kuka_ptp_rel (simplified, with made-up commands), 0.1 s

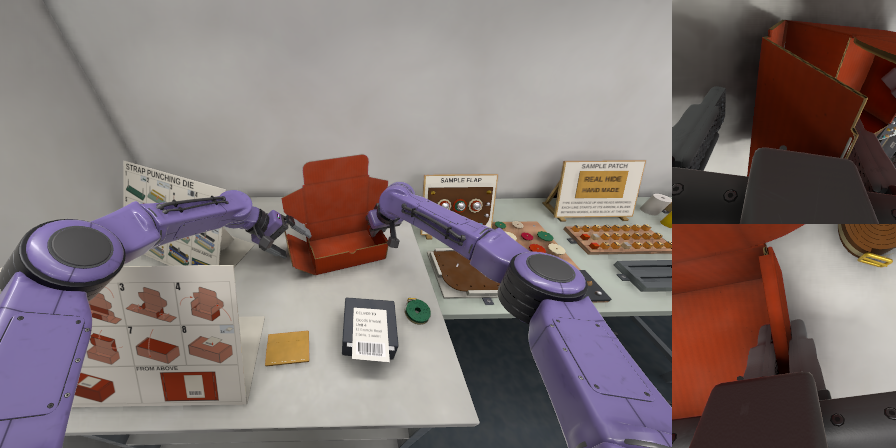R joints 84 21 86 52 -81 -68 39, 729 -154 51, 40 10 -91, 25 -97 0, 13. L joints 107 18 36 60 13 -52 21, 666 103 70, 16 -61 -77, 19 -75 63, 94. Torso joints 726. Base. Head -2 42. Camera 132 -3 629, 74 -3 -67, -4 -100 0

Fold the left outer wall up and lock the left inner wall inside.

R: PTP_REL {A1 0.00, A2 -0.07, A3 0.01, A4 -0.09, A5 0.02, A6 -0.02, A7 -0.03}
R: GRIP(7.3)
L: PTP_REL {A1 -0.01, A2 0.27, A3 1.27, A4 -0.07, A5 0.75, A6 0.08, A7 -0.50}
